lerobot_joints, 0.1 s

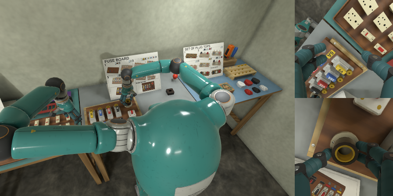R joints 99 16 -86 76 -86 78 142, 426 98 66, 1 -1 -100, -48 88 -1, 39, tips 0 -28 146, 12 28 147, -12 28 147. L joints 62 116 -59 124 -73 76 67, 300 440 172, 1 0 -100, 75 66 1, 61, tips 0 40 145, 12 -39 146, -12 -38 146. Torso joints 486. Base. Camera -278 267 856, 63 -28 -72, -35 -93 6
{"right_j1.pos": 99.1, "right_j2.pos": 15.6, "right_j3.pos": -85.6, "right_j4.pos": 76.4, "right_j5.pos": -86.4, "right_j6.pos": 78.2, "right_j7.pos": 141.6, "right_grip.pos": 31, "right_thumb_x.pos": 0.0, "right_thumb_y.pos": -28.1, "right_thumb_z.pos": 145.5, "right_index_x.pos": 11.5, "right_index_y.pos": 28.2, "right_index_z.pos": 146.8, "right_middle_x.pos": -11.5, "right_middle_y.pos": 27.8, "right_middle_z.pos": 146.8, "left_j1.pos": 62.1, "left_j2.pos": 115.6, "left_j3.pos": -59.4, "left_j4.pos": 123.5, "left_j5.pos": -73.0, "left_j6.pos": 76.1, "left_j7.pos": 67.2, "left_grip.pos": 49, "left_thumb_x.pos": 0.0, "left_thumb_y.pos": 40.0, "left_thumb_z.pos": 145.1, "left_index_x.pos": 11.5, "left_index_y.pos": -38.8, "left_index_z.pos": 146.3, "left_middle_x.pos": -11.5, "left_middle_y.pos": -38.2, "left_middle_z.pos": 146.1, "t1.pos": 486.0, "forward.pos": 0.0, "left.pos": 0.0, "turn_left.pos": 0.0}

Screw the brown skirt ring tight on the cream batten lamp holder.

{"right_j1.pos": 98.7, "right_j2.pos": 15.7, "right_j3.pos": -84.9, "right_j4.pos": 76.6, "right_j5.pos": -86.9, "right_j6.pos": 78.5, "right_j7.pos": 112.2, "right_grip.pos": 34, "right_thumb_x.pos": 0.0, "right_thumb_y.pos": -31.1, "right_thumb_z.pos": 145.5, "right_index_x.pos": 11.5, "right_index_y.pos": 30.2, "right_index_z.pos": 146.8, "right_middle_x.pos": -11.5, "right_middle_y.pos": 30.8, "right_middle_z.pos": 146.8, "left_j1.pos": 62.1, "left_j2.pos": 115.5, "left_j3.pos": -59.4, "left_j4.pos": 123.5, "left_j5.pos": -73.1, "left_j6.pos": 76.2, "left_j7.pos": 67.2, "left_grip.pos": 49, "left_thumb_x.pos": 0.0, "left_thumb_y.pos": 40.8, "left_thumb_z.pos": 145.1, "left_index_x.pos": 11.5, "left_index_y.pos": -39.1, "left_index_z.pos": 146.3, "left_middle_x.pos": -11.5, "left_middle_y.pos": -38.3, "left_middle_z.pos": 146.1, "t1.pos": 486.1, "forward.pos": 0.0, "left.pos": 0.0, "turn_left.pos": 0.0}
